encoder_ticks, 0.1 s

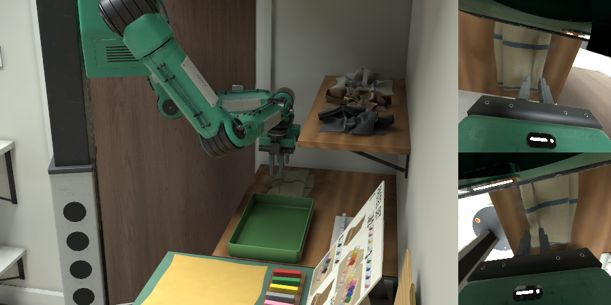R joints 32 1 -62 73 29 -88 -12, 505 62 869, -1 0 -100, 93 -37 -1, 18. L joints 15 4 -19 83 9 -96 -93, 547 161 870, 0 -1 -100, -93 36 -1, 18. Torso joints 882. Base. Camera 113 -1744 1629, 12 93 -35, 99 -13 -1
2415,2064,1341,2874,2378,1044,1915,18,2216,2097,1836,2998,2149,961,991,18,882,0,0,2048

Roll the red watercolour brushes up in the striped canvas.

2418,2063,1343,2867,2380,1047,1911,10,2223,2094,1835,2988,2148,960,991,10,882,0,0,2048
